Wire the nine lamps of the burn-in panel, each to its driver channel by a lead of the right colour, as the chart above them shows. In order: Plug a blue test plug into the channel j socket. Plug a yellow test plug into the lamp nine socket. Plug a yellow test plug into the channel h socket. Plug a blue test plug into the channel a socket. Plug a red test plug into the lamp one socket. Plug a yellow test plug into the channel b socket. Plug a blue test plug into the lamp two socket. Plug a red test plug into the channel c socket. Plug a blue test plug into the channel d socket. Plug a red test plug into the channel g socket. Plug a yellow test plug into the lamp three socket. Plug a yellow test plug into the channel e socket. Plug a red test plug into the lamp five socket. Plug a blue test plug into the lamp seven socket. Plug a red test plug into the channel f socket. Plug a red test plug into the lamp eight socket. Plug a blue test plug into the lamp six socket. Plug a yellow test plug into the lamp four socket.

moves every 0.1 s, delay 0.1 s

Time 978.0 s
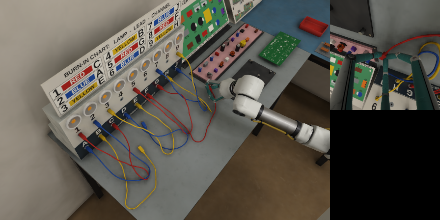C555 R553731439467574559413500451007t500485699i505505697m495505697e650696345

R484444498498491499500e497481535
R474448496498491499500i494484495m508483494e486483537
R465455495499491498500e477486537
R457464495499490498500e469488534
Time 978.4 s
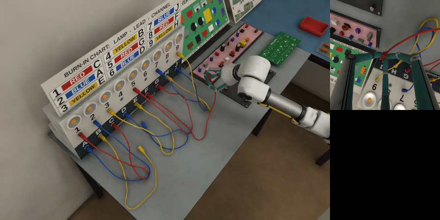C555 R548712438461575553419500441007t500485699i505505697m495505697e649690356

R450475495499490499500t500523491i495483495m507483494
R446484499498491499500
R445491507498491499500
R450494515498491499500
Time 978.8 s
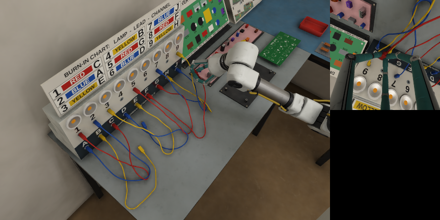C555 R528702437457577547427500432007t500485699i505505697m494505697e632685369

R459496520499491499500t500525490i494482494m508481493
R471497519499492500500t500528489i491480493m511480492
R481498514t500530488i488479491m513478490
R489499508t500531487i487478490m515477489
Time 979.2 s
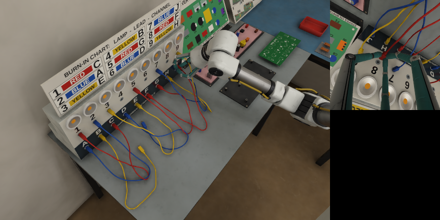C555 R515702443454579541433500425007t500485699i505505697m494504697e623681375

R494499503t500523491i495483495m506482494
Ri496484496m506483495
hold
Rt500525491
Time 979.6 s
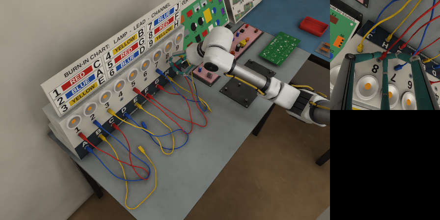C555 R512702445453579540435500424007t500484699i505505697m494504698e620680376

hold
R498499500500501500500t500532486i492481493m509481492
R494500502499503498500t500533486
R491500504t500530488m509480492
R491499504499502498500t500526490i492480493
R493498503500501500500
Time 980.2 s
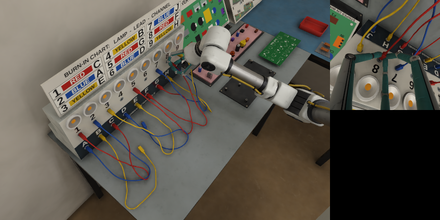C555 R510702446455580540433500425007t500485699i505505697m494504698e617680377

R495498502502501502500t500528488e496504497
R495499502504501505500t500530488
R495498502506500507500i490479492m510479492
R494498503507500508500t500532487i487477490m513477490
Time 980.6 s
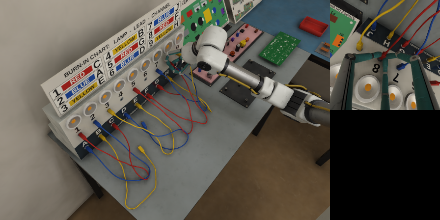C555 R508703448454578542432500426006t500484699i506504697m495504697e616681375

R493497503507500507500t500535485i483475487m516475487
R492497503506500506500t500536483i481475486m517474486
R491496504504499505500m515474487
R491497504503499504500t500537484i482475487m514474487
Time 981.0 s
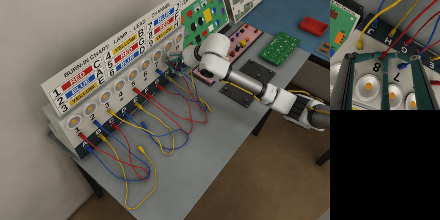C555 R507702449449572547432500427005t500484699i506503696m497503697e618684373

hold
Rt500535486i469483482m530482481
hold
hold
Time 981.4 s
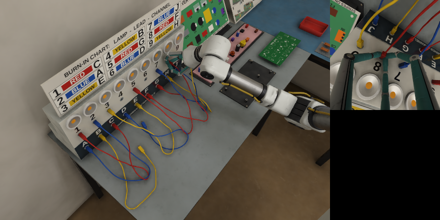C555 R507702449447570548432500427005t500484698i505503696m498504696e618684372

hold
R497498498
R501500497t500526490i476486487m522485487
R501500497t500509497i492495496m508495496
R501499496t500499500i501500500m501500500
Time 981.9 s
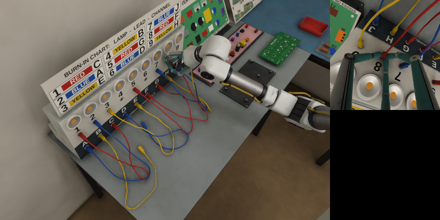C555 R507702450447569549432500427005t500485698i505504696m498505696e619684372

R506495491t500499500i502500500m500500499
R513490485500500500500t500499500i502500500m500500499
R519483475497502498500t500500499i501501500m499501500
R519478465495504496500
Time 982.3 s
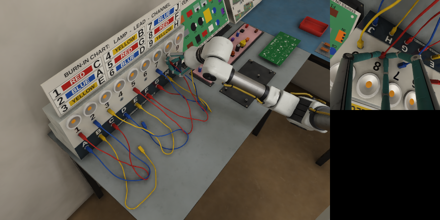C555 R508702448446569549432499426010t500481699i508505697m496505696e622685372

R505482455493506494500t500499500i504502501m495502501e487502498
R487488448492506493500t500499501i506503502m491503502e467505495
R471495444492507493500t500500501i506503502m491503502
R462498444492507493500t500501501i504502501m494502501
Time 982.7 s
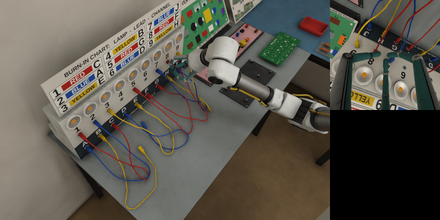C555 R512696434453575546428498431017t500481698i511507698m491508698e619686371

R458500445492507493500i503501501m497501501
R458501446492506493500m498500501
R458501446492506493500
R458503446492506494500
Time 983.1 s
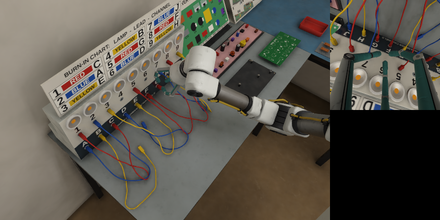C555 R498697414463583542422498437024t500482699i516509699m484510699e599687367

R459510450492507494500
R462521456492507494500
R471537471492506494500
R481549487493506494500
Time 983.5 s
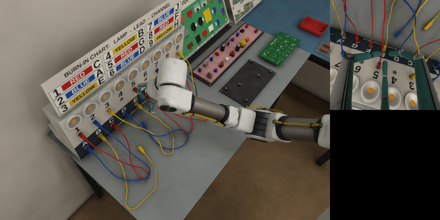C555 R484701397473589536417498444024t500482699i516509699m484509700e580685359

R489554498492506494500t500499500
R493549503493506495500
R496537502495504496500
R498526501
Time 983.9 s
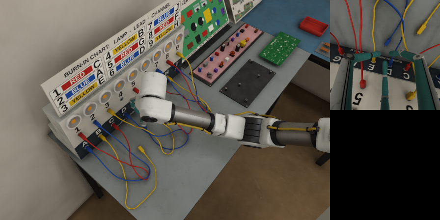C555 R479719394483594529413500450025t500481699i516509699m484509700e574686354

R499514500
hold
R500501499500500501500
hold
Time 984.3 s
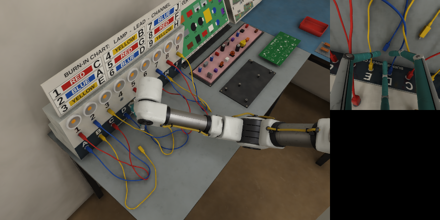C555 R479727394485595528412500452025t500481699i516509699m484509700e574686354

hold
R501504498
R501511497
R501519497500499500500
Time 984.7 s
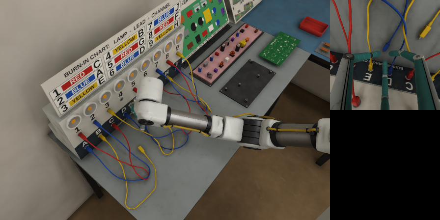C555 R479727394485595527412500452025t500481699i516509699m484509700e574686353

R501522497
R501520498
R501515498
R501510499
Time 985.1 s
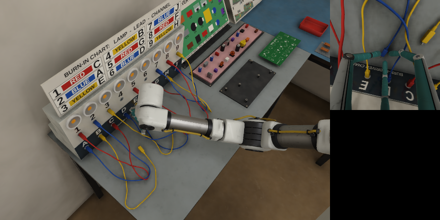C555 R479734394484595527413500451025t500481699i516509699m484509700e576688352

R501507499
hold
Ri502501501
hold
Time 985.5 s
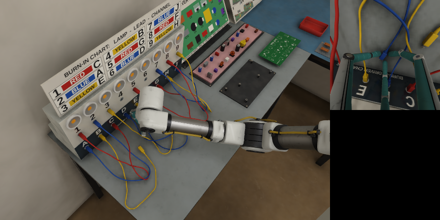C555 R479737394484595527413499451024t500481699i514509698m484509700e577689352

Rt500504500i499499501m505497500
Ri498498501
Rt500504500m505497500
Rt500499500i498498501m501499500
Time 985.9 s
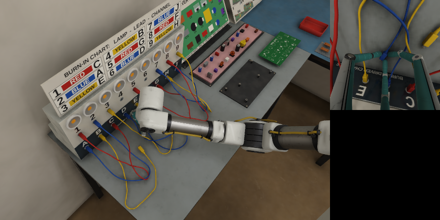C555 R479737393484595527413499451017t500483699i512508698m487507700e577689352

Rt500502500i500499501m503498499
Rt500506498i495496498m508495496
R501501499504500502500t500507498m508495497
R502503497511500505500
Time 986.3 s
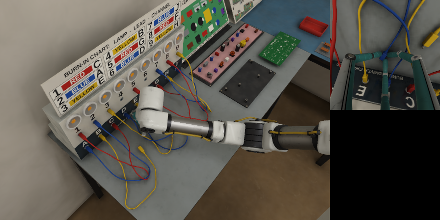C555 R479738394484595527413499451013t500484699i510507698m491507698e577689352

R503503495517500509500
R504503494520500511500
R503504494521500512500
R503504494521500512500
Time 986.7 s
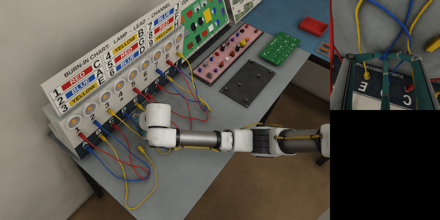C555 R479738394475586544413500451011t500485699i507507697m493507699e584693350

R502503494517500510500
hold
R500501498505499502500
hold
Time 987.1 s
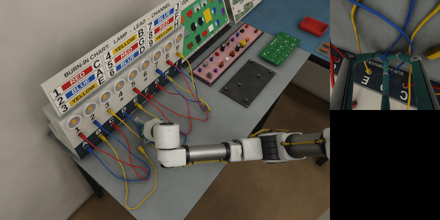C555 R479738393467574558413499451009t500484699i505506697m493506698e592698347

hold
Rt500508497i498495499m506494497
R500500499t500517494i488490495m517488492
R502495498t500526490i477483488m527482485
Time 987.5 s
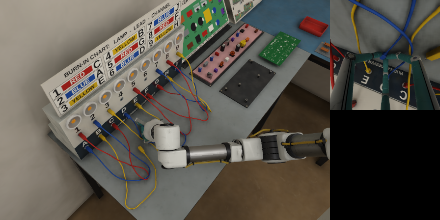C555 R479738393467574559413500451008t500485699i505506696m494506698e593698347

R504489496t500527489i476482486m529481483
R507478493500498500500t500524491i480484489m524483486
R510468492499495500500t500519494i486487493m519486491
R513455490499493499500
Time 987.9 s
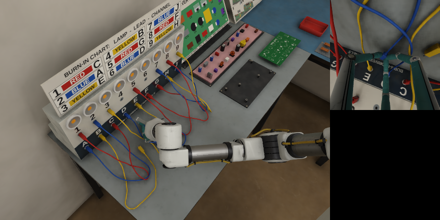C555 R481734392466574558414500449006t500486698i503506696m496506698e594698347

R516446491499492499500m519486490
R517440495499492499500i485487492
R517439502499492498500t500521492i483486491m520485488
R516439511499492498500t500524491i480484489m524483487
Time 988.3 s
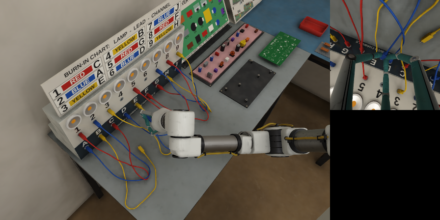C555 R486715390461575554419500441006t500486699i504506697m496506698e597697352

R518445519499492498500t500520493i484487492m519485490
R524463530499492499500
R529483541498492499500
R523500549498492498500e534489524
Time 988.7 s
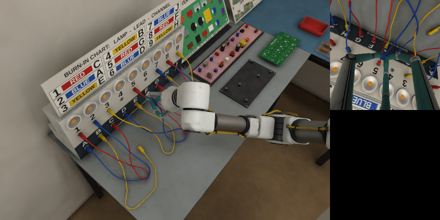C555 R493699397457576548425500434006t500486699i504506697m496506698e599692361

R511506552499492498500
R494506545499492499500
R483503535499493499500
R480500522499495500500t500522492i481485490m522484488
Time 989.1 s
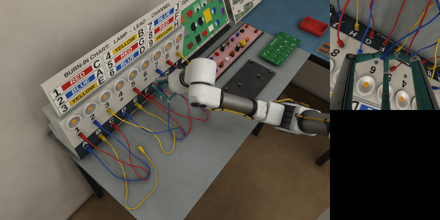C555 R495701414454578542432500426006t500486699i504506697m496506698e608687369

R484499514t500521492i483486491m521485489
R491499506t500520493i484487492m519486490
hold
hold
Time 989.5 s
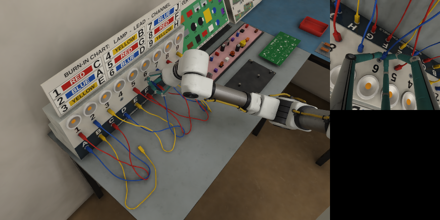C555 R490702420453579540435500424006t500486699i504506697m496506698e604684372

hold
R496500502500503499500t500521492i482486490m521484488
R492501504499507499500t500523491i481485489m523483487
R490500505i480485489
R492499504
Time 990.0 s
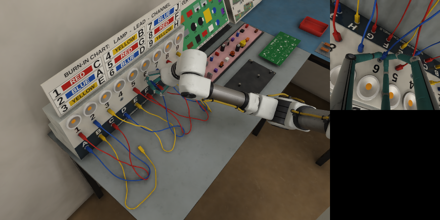C555 R489702421455579541432500426006t500486698i504506696m496506698e601684371

R495498503502501501500
R496498502504500503500
R495499502505500505500
R495499502506500507500t500525490i478483488m525482485
